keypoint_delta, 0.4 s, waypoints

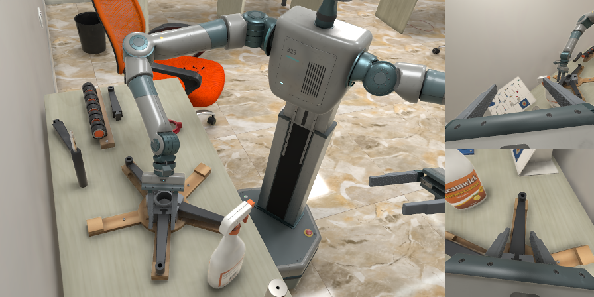R -97 1024 716, 1 83 -56, -100 0 -3, 56. L 433 627 554, -99 7 -15, -11 41 90, 128. Base. Camera 1092, 6 68 73, 100 -9 0

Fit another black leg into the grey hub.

R467464585425496473441496546 L500500500500500500500500501 B500500500
